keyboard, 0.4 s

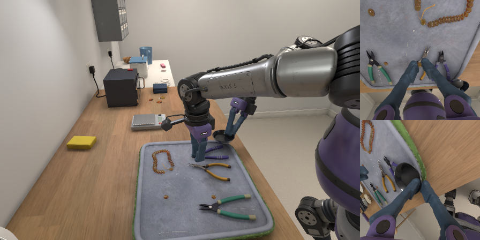R 181 403 640, -37 88 -28, 71 47 52, 3. L 51 386 488, 6 100 4, -32 -2 95, 8. Camera 465, 0 48 88, 100 1 0

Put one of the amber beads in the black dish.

R> x3 L> d52 r10 w71 i2 q5 l3 x3
